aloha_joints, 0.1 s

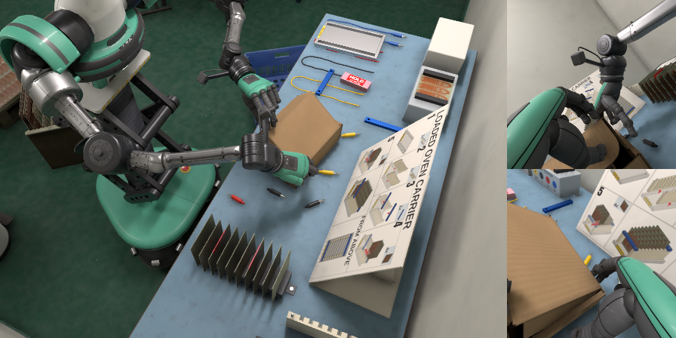R joints 73 25 -52 59 75 -68 8, 661 -102 66, -23 31 -92, 92 37 -10, 81, tips 15 -1 125, 23 96 125, 7 94 126, -10 40 66, -22 39 59. L joints 63 39 -71 113 -4 -36 69, 568 -46 143, 59 -41 -69, -57 39 -72, 38, tips 15 -19 124, 23 -72 125, 6 -73 125, -10 -41 66, -21 -40 60. Torso joints 237. Base. Camera 862 -693 961, -26 51 -82, 90 42 -3
[1.105, 0.674, -1.231, 1.977, -0.071, -0.636, 1.201, 0.40, 0.015, -0.019, 0.124, 0.023, -0.072, 0.125, 0.006, -0.073, 0.125, -0.010, -0.041, 0.066, -0.021, -0.040, 0.060, 1.283, 0.436, -0.905, 1.033, 1.303, -1.181, 0.141, 0.85, 0.015, -0.001, 0.125, 0.023, 0.096, 0.125, 0.007, 0.094, 0.126, -0.010, 0.040, 0.066, -0.022, 0.039, 0.059, 0.237, 0.000, 0.000, 0.000]

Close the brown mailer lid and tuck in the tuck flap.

[1.109, 0.656, -1.238, 1.938, -0.077, -0.620, 1.204, 0.39, 0.015, -0.021, 0.124, 0.023, -0.073, 0.125, 0.006, -0.073, 0.125, -0.010, -0.041, 0.066, -0.021, -0.040, 0.060, 1.275, 0.443, -0.905, 1.054, 1.301, -1.183, 0.151, 0.83, 0.015, -0.001, 0.125, 0.024, 0.094, 0.125, 0.007, 0.094, 0.126, -0.010, 0.040, 0.065, -0.022, 0.039, 0.059, 0.237, 0.000, 0.000, 0.000]
